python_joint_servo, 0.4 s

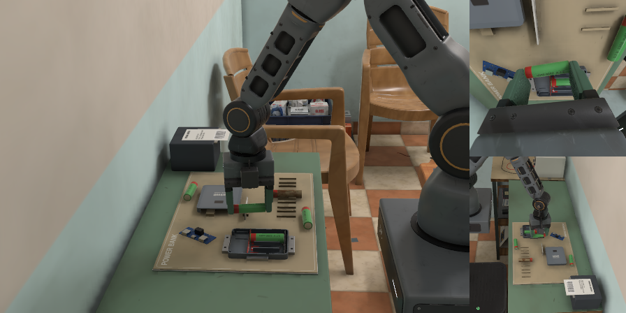R joints 22 30 119 0 31 60, 425 -144 63, 0 0 -100, -99 -14 0, 64. Torso joints 521. Base. Camera 332 907 620, 10 -91 -40, -99 -10 -4
arm.servo_j([0.376, 0.517, 2.078, 0.001, 0.543, 1.053])
arm.gripper.move(0.064)
torso.move(0.521)
base.move(0.000, 0.000, 0.000)

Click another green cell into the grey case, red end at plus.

arm.servo_j([0.192, 0.441, 2.278, -0.001, 0.424, 1.367])
arm.gripper.move(0.054)
